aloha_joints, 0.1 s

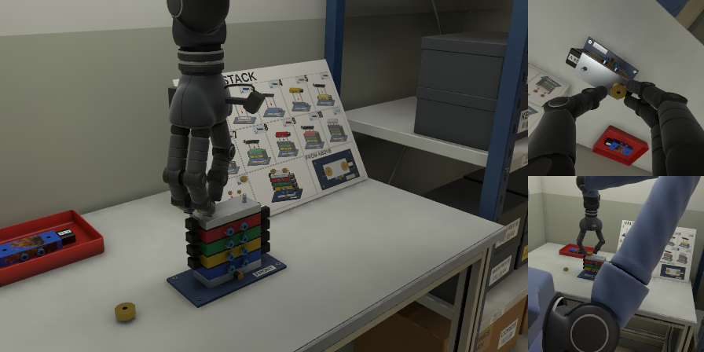R joints 148 26 -126 114 -63 43 63, 644 -112 146, 1 0 -100, -33 94 0, 29, tips 0 -26 177, 15 25 178, -15 25 178. Torso joints 412. Base. Camera 152 331 427, 61 -71 -36, -76 -65 0
[2.580, 0.456, -2.203, 1.997, -1.104, 0.747, 1.095, 0.19, 0.000, -0.026, 0.177, 0.015, 0.025, 0.178, -0.015, 0.025, 0.178, 0.412, 0.000, 0.000, 0.000]

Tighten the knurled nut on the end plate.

[2.603, 0.440, -2.240, 1.998, -1.059, 0.760, 0.670, 0.18, 0.000, -0.026, 0.177, 0.015, 0.024, 0.178, -0.015, 0.025, 0.178, 0.412, 0.000, 0.000, 0.000]
